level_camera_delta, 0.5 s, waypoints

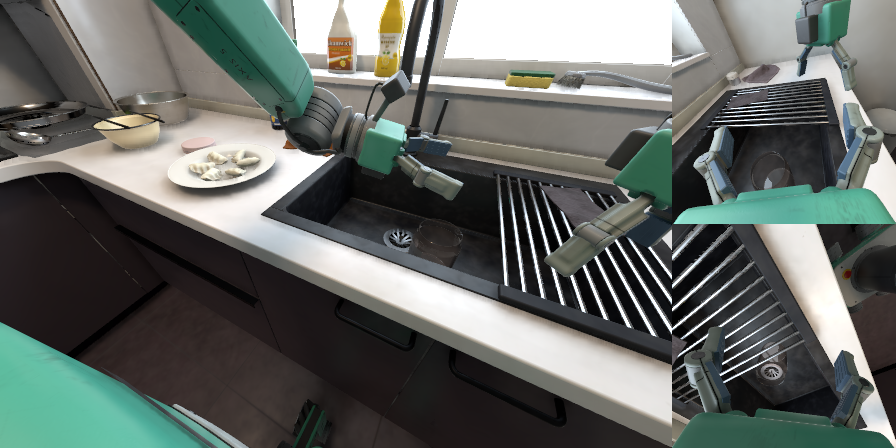R 299 192 172, 0 100 0, -95 0 -31, 116. L 170 150 304, 94 21 -27, -28 0 -96, 116. Base. Head 24 40. Camera 1107, 0 65 76, 100 0 0

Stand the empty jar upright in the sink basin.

done
